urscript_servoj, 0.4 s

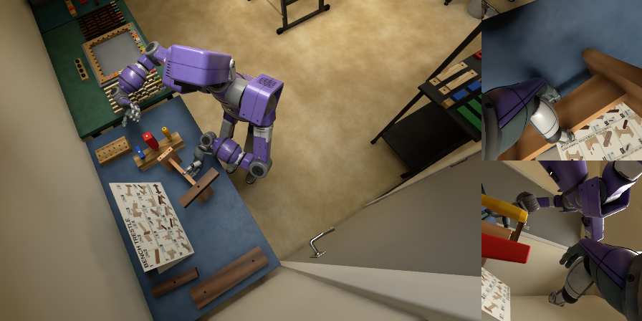R joints -24 60 36 99 -3 79 5, 355 -351 1091, 85 53 4, -50 75 43, 62, tips 15 8 124, 21 85 125, 4 86 126, -13 86 122. L joints 53 20 -85 120 -18 -87 -107, 412 -47 891, 97 -25 -1, 0 -2 100, 63, tips 15 -9 124, 21 -87 125, 4 -88 125, -13 -88 122. Torso joints 461. Base. Camera 585 457 2111, -29 -23 -93, -50 87 -6
servoj([-0.4134, 1.0519, 0.6247, 1.7361, -0.0511, 1.3805, 0.0894]) # right
rq_move(89) # right
set_thumb([0.015, 0.008, 0.124]) # right
set_index([0.021, 0.085, 0.125]) # right
set_middle([0.004, 0.086, 0.126]) # right
set_ring([-0.013, 0.086, 0.122]) # right
servoj([0.9240, 0.3542, -1.4865, 2.0968, -0.3221, -1.5149, -1.8706]) # left
rq_move(87) # left
set_thumb([0.015, -0.009, 0.124]) # left
set_index([0.021, -0.087, 0.125]) # left
set_middle([0.004, -0.088, 0.125]) # left
set_ring([-0.013, -0.088, 0.122]) # left
set_torso([0.461])
set_base([0.000, 0.000, 0.0000])

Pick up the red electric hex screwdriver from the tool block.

servoj([-0.3027, 1.1279, 0.4641, 1.6022, -0.2054, 1.6064, -0.1133]) # right
rq_move(90) # right
servoj([0.9235, 0.3539, -1.4871, 2.0983, -0.3256, -1.5171, -1.8714]) # left
rq_move(127) # left
set_thumb([0.017, -0.057, 0.110]) # left
set_index([0.021, -0.057, 0.121]) # left
set_middle([0.004, -0.069, 0.122]) # left
set_ring([-0.012, -0.080, 0.121]) # left
set_base([0.000, 0.000, 0.0001])
